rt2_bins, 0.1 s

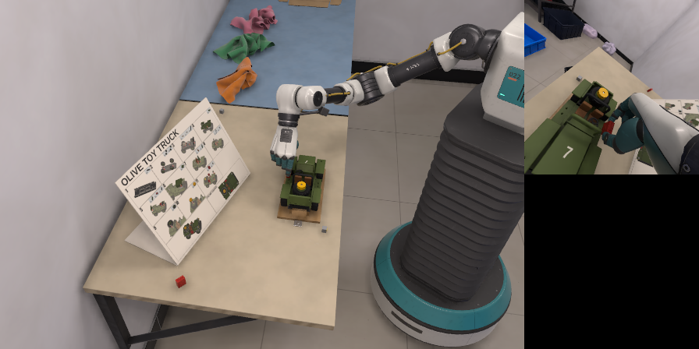R 527 -442 885, -1 1 -100, 86 50 0, 9, tips 15 31 124, 15 64 125, 6 45 62, -10 43 56, -22 42 51. Base. Camera 1355 191 1877, -53 -48 -70, -66 75 -1

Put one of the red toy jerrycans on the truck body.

0 128 128 127 128 128 128 255 128 128 128 128 128 128 128 128 128 128 128 128 128 128 128 128 128 128
